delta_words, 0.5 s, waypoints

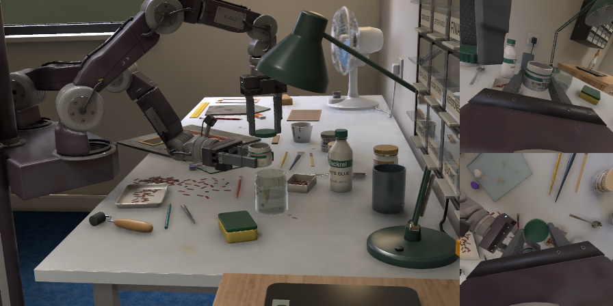R 77 367 1576, 1 100 0, 97 -1 25, 57. L 60 418 1475, 79 0 -62, -62 0 -79, 58. Camera 501, -1 26 97, 100 4 0

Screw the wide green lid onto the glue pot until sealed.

R left 40 up 41 near 69 ccw 44 tipleft 1 close 10 L right 0 close 10
